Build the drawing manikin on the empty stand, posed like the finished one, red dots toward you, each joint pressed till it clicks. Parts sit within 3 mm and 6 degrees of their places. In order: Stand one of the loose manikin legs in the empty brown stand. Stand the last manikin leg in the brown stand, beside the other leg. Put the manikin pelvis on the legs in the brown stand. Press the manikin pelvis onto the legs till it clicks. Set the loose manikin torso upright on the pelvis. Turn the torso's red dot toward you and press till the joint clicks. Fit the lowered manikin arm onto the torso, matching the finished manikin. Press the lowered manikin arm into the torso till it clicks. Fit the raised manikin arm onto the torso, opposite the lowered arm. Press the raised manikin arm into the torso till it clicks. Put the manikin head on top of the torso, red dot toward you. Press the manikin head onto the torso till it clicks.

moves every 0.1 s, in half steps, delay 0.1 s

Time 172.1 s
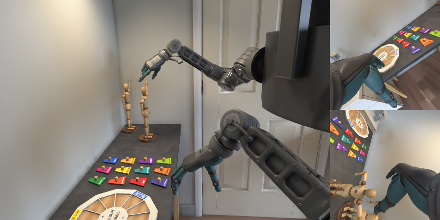C517 R476537536449577538441500419070t515489623i515605624m507544574r490540566e585550542 L518599382500600503599500484096t515512623i521394624m504394625r487393622e582576297

R543434467e496486506
R531452475
R517476487
R505490496
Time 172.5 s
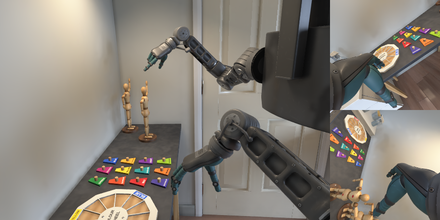C517 R484525530449577538441501419072t515488623i515606624m507544574r490540566e584548543 L518599382500600503599500484096t515512623i521394624m504394625r487393622e582576297

hold
hold
hold
hold
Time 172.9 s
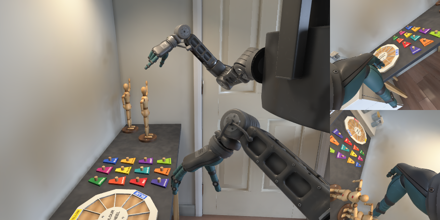C517 R484525529449577538441501419072t515488623i515606624m507544574r490540566e584548543 L518599382500600503599500484096t515512623i521394624m504394625r487393622e582576297

hold
hold
hold
hold
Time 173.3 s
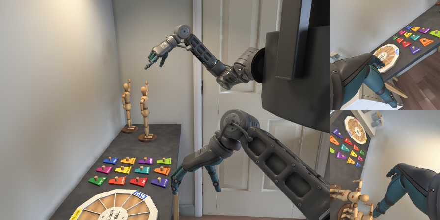C517 R484525529449577538441501419072t515488623i515606624m507544574r490540566e584548543 L518599382500600503599500484096t515512623i521394624m504394625r487393622e582576297

hold
hold
hold
hold
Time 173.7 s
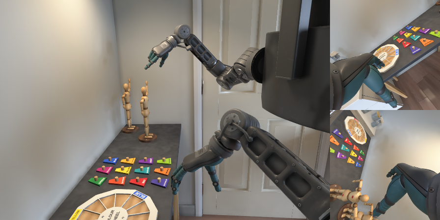C517 R484525529449577538441501419072t515488623i515606624m507544574r490540566e584548543 L518599382500600503599500484096t515512623i521394624m504394625r487393622e582576297

done
